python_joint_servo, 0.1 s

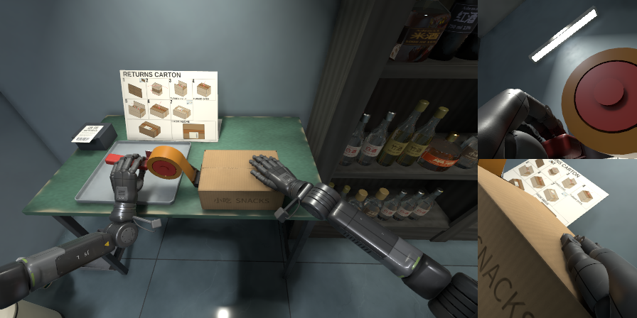R joints 39 34 -54 98 27 -32 23, 549 -58 806, 37 27 -89, 72 52 46, 28, tips 50 105 74, 27 143 97, 4 153 102, -17 145 97, -40 123 85. L joints 33 53 -67 80 -96 -72 155, 562 350 889, 100 -1 -5, -5 -1 -100, 17, tips 12 -28 125, 21 -58 124, 4 -61 125, -12 -65 121, -27 -66 109. Torso joints 270. Base. Head 3 41. Camera 104 7 1364, 72 4 -69, 6 -100 0
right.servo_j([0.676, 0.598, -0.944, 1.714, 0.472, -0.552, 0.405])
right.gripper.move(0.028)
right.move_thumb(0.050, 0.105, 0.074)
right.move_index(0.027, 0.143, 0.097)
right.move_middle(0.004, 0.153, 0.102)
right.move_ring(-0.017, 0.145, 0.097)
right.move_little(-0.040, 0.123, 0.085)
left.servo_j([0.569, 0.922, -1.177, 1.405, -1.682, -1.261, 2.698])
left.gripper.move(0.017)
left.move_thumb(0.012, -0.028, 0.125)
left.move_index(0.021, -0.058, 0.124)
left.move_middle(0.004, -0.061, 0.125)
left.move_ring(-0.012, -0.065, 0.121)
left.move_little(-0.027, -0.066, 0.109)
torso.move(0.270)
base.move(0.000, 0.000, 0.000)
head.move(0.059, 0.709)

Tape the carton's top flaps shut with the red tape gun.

right.servo_j([0.679, 0.594, -0.959, 1.699, 0.478, -0.571, 0.398])
right.gripper.move(0.024)
right.move_thumb(0.051, 0.105, 0.074)
right.move_index(0.026, 0.140, 0.101)
right.move_middle(0.004, 0.149, 0.106)
right.move_ring(-0.017, 0.143, 0.099)
left.servo_j([0.567, 0.919, -1.168, 1.416, -1.661, -1.258, 2.709])
left.gripper.move(0.001)
left.move_thumb(0.025, -0.073, 0.102)
left.move_index(0.020, -0.048, 0.121)
left.move_middle(0.005, -0.050, 0.121)
left.move_ring(-0.012, -0.057, 0.119)
left.move_little(-0.027, -0.059, 0.107)
